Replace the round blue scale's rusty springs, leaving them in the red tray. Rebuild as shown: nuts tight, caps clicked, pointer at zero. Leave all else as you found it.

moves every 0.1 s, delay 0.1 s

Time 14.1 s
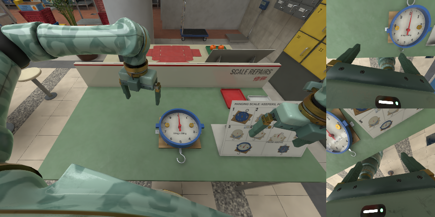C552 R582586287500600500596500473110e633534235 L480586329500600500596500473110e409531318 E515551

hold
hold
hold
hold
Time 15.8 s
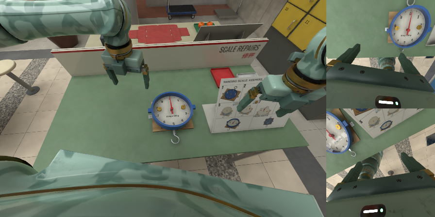C558 R576583297500600500599500483110e631532250 L470584329500600500598500481110e400529310 E509558

L509532504500529500460
L509532504500529500485
L508531503500529499500
L508531503501529499500
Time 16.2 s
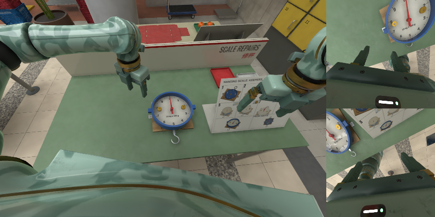C558 R576583297500600500599500483110e631532250 L473597330499600499582500443062e403539312 E509558

L508532504501529499500
L509532504500529500500
L509532504500528500500
L509531503501529499500
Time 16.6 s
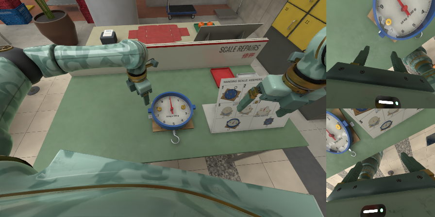C558 R576583297500600500599500483110e631532250 L477611332499600499550500414062e407550313 E509558

L508530503501528499500
L507527503501526500500
L505519503501518500500
L503510502501509500500
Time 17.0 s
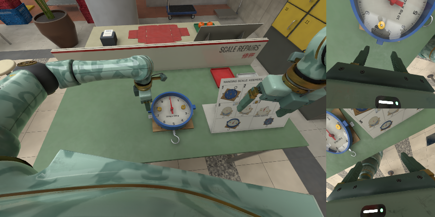C558 R576583297500600500599500483110e631532250 L480624333500600500514500401062e412560312 E509558

L501504500500503499500
L500501499500501499500
hold
hold
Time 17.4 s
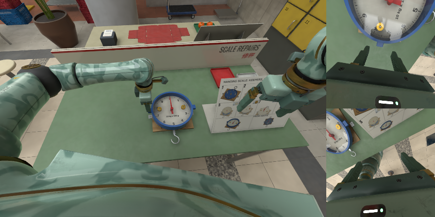C558 R576583297500600500599500483110e631532250 L481625334500600500509500400062e412562311 E509558

hold
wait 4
L500516501
L499532502500499501482
L499536501
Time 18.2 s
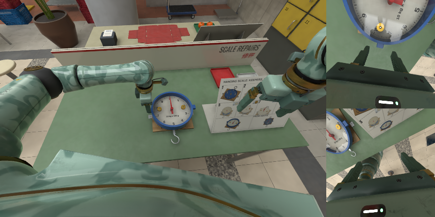C558 R576583297500600500599500483110e631532251 L481630334500600500509500400061e412563311 E509558

L500532500
L500528499
L500524499
L499514500
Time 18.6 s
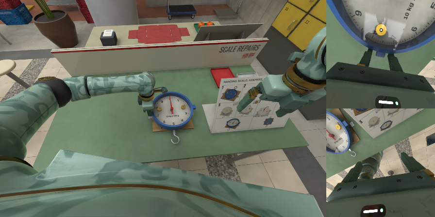C558 R576583297500600500599500483110e631532250 L480643334499600500510500400044e415571309 E509558

L500504500
hold
L500500499500500499460
L500500500500500499460
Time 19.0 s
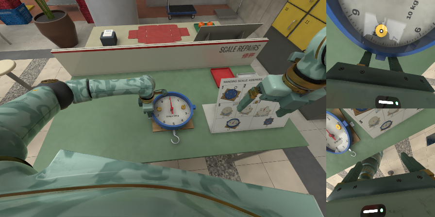C558 R576583297500600500599500483110e631532250 L481646334499600500509500400044e416573308 E509558

L500499500500500500460
L500499500500500500490
L500499500500500500490
L500499500500500500490
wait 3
L500494500
L500486500
